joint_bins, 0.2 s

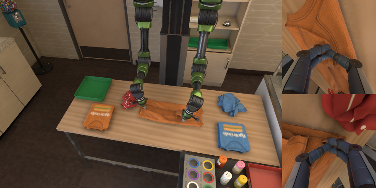R joints -3 8 92 17 -92 161, 458 -166 23, -50 0 -87, -76 -47 44, 0, tips 0 -4 141, 12 6 144, -12 5 144. L joints -2 19 81 18 -88 157, 547 172 43, -42 0 -91, 79 -50 -37, 0, tips 0 3 140, 12 -5 144, -12 -6 144. Torso joints 650. Base. Camera 1407 96 1190, -66 -19 -73, -22 97 -6

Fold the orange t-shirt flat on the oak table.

128 128 129 128 129 127 1 128 124 131 128 132 130 128 132 130 128 128 128 128 128 128 0 128 133 132 128 123 131 128 123 131 128 128 128 128
